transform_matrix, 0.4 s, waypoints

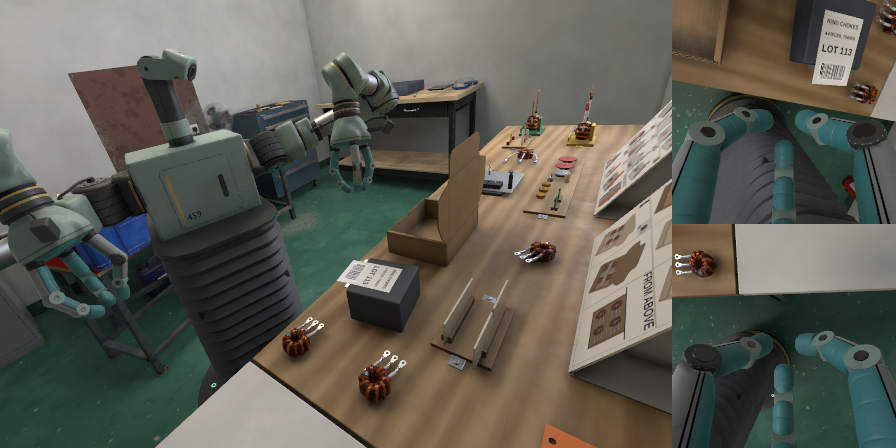R 434 -219 214, 30 21 -93, -21 -94 -28, 24, tips 0 -20 147, 17 10 146, -17 10 146. L 384 280 212, 27 -19 -94, 86 -39 32, 23, tips 0 20 146, 17 -10 147, -17 -10 147. Base. Camera 951 -97 472, -78 42 -46, 54 83 -16
right matrix: 0.931 -0.207 0.301 0.434 -0.276 -0.938 0.209 -0.219 0.239 -0.278 -0.930 0.214; gripper: 0.024; thumb: 0.000 -0.020 0.147; index: 0.017 0.010 0.146; middle: -0.017 0.010 0.146
left matrix: 0.433 0.860 0.268 0.384 0.899 -0.393 -0.193 0.280 -0.061 0.324 -0.944 0.212; gripper: 0.023; thumb: 0.000 0.020 0.146; index: 0.017 -0.010 0.147; middle: -0.017 -0.010 0.147
base: 0.000 0.000 0.000

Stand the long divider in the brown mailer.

right matrix: 0.931 -0.207 0.301 0.432 -0.277 -0.938 0.209 -0.223 0.239 -0.278 -0.930 0.214; index: 0.018 0.010 0.147; middle: -0.018 0.010 0.147
left matrix: 0.433 0.860 0.269 0.383 0.899 -0.394 -0.190 0.276 -0.057 0.324 -0.944 0.213; gripper: 0.024; thumb: 0.000 0.020 0.147
base: 0.004 0.011 0.020
